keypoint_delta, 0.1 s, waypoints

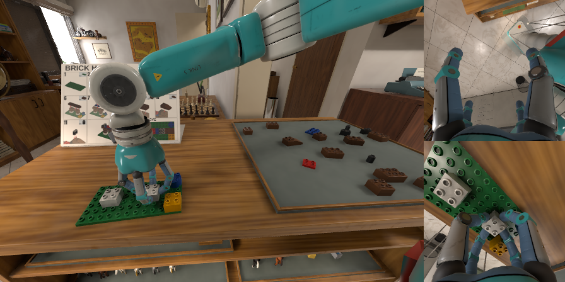R -132 247 241, 2 100 1, 99 -2 16, 28, tips 0 -20 123, 21 0 123, 0 21 123, -20 0 123. L -399 -206 -93, 1 100 0, 82 0 58, 126, tips 0 73 123, 73 0 123, 0 -73 123, -73 0 123. Base. Head -35 28. Camera 1101, 0 46 89, 100 0 0

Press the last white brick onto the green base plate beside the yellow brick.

R499503500497500500506499501t500498500i501500500m500501500r498500500 L500500500499501501499500501 B499500501 E505500
